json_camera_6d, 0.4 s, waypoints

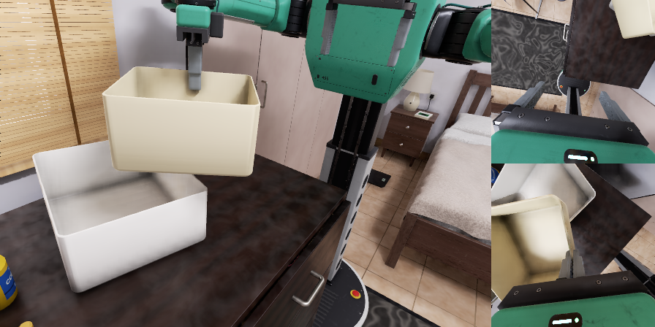R -89 -144 533, -9 87 48, -6 -49 87, 3. L 199 -197 536, -9 87 48, -80 -35 49, 110. Camera 393, 9 -87 -48
{"right": {"position": [-0.089, -0.144, 0.533], "rotation": [-0.994, -0.047, -0.095, -0.060, -0.489, 0.870], "gripper": 0.003}, "left": {"position": [0.199, -0.197, 0.536], "rotation": [-0.593, 0.343, -0.728, -0.800, -0.347, 0.488], "gripper": 0.110}}

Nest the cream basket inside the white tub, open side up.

{"right": {"position": [-0.117, -0.135, 0.519], "rotation": [-0.921, -0.254, 0.296, 0.381, -0.420, 0.824], "gripper": 0.000}, "left": {"position": [0.199, -0.197, 0.535], "rotation": [-0.593, 0.342, -0.729, -0.800, -0.349, 0.488], "gripper": 0.110}}
